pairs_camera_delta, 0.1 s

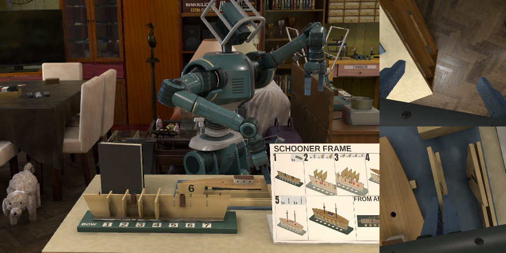R 278 193 1638, 36 91 21, -8 25 -96, 4. L 523 -152 1966, 2 97 25, 64 -20 74, 110. Base. Camera 667, -2 -97 -25

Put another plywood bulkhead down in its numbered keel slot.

R: position x=+0 y=-5 z=-1 rotation rx=+0.0 ry=+0.1 rz=+0.0 grip=-4 | L: position x=+0 y=+0 z=+0 | base forward=+0 left=+0 turn_left=+0.0
